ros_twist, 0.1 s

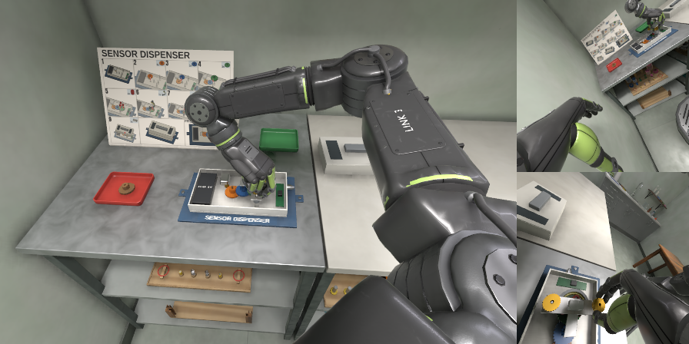R 411 -277 890, 1 1 -100, -89 -45 -1, 19, tips 15 29 124, 24 63 125, 6 62 125, -10 41 58, -22 42 52. L 268 415 1075, 0 0 -100, -85 53 0, 96, tips 15 12 123, 21 -106 124, 4 -106 125, -13 -107 122, -28 -104 102. Base. Head -36 45. Camera 87 -47 1341, 57 -41 -71, -59 -81 0

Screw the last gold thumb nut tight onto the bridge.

right_twist: {linear: {x: -0.003, y: 0.003, z: -0.019}, angular: {x: 0.00, y: 0.00, z: 0.00}}
right_gripper: {position: 0.004}
right_thumb: {thumb_x: 0.000, thumb_y: 0.000, thumb_z: 0.000}
right_index: {index_x: 0.000, index_y: 0.000, index_z: 0.000}
right_middle: {middle_x: 0.000, middle_y: 0.000, middle_z: 0.000}
right_ring: {ring_x: 0.000, ring_y: 0.000, ring_z: 0.000}
right_little: {little_x: 0.000, little_y: 0.000, little_z: 0.000}
left_twist: {linear: {x: 0.000, y: 0.000, z: 0.000}, angular: {x: 0.00, y: 0.00, z: 0.00}}
left_gripper: {position: 0.096}
left_thumb: {thumb_x: 0.000, thumb_y: 0.000, thumb_z: 0.000}
left_index: {index_x: 0.000, index_y: 0.000, index_z: 0.000}
left_middle: {middle_x: 0.000, middle_y: 0.000, middle_z: 0.000}
left_ring: {ring_x: 0.000, ring_y: 0.000, ring_z: 0.000}
left_little: {little_x: 0.000, little_y: 0.000, little_z: 0.000}
cmd_vel: {linear: {x: 0.000, y: 0.000}, angular: {z: 0.00}}
head: {pan: 0.00, tilt: 0.00}
